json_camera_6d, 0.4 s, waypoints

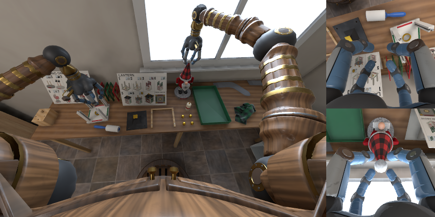R 201 -370 839, 0 55 84, -74 -56 37, 48, tips 0 -33 179, 33 1 178, 0 35 179, -33 0 178. L -429 -57 679, 0 54 84, -81 49 -32, 47, tips 0 34 179, 34 0 179, 0 -33 179, -33 0 178. Base. Head 0 57. Camera 869, 0 -54 -84
{"right": {"position": [0.201, -0.370, 0.839], "rotation": [-0.672, 0.620, -0.405, -0.741, -0.564, 0.366], "gripper": 0.048, "thumb": [0.000, -0.033, 0.179], "index": [0.033, 0.001, 0.178], "middle": [0.000, 0.035, 0.179], "ring": [-0.033, 0.000, 0.178]}, "left": {"position": [-0.429, -0.057, 0.679], "rotation": [0.583, 0.684, -0.439, -0.813, 0.489, -0.317], "gripper": 0.047, "thumb": [0.000, 0.034, 0.179], "index": [0.034, 0.000, 0.179], "middle": [0.000, -0.033, 0.179], "ring": [-0.033, 0.000, 0.178]}, "base": [0.000, 0.000, 0.000], "head": [-0.001, 0.993]}

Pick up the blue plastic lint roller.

{"right": {"position": [0.201, -0.373, 0.835], "rotation": [-0.672, 0.620, -0.405, -0.741, -0.564, 0.366], "gripper": 0.054, "thumb": [0.000, -0.037, 0.179], "index": [0.038, 0.001, 0.179], "middle": [0.000, 0.037, 0.179], "ring": [-0.037, 0.000, 0.179]}, "left": {"position": [-0.428, -0.054, 0.677], "rotation": [0.583, 0.688, -0.433, -0.813, 0.495, -0.308], "gripper": 0.049, "thumb": [0.000, 0.035, 0.179], "index": [0.035, 0.000, 0.179], "middle": [0.000, -0.034, 0.178], "ring": [-0.035, 0.000, 0.178]}, "base": [0.000, 0.000, 0.000], "head": [-0.001, 0.993]}
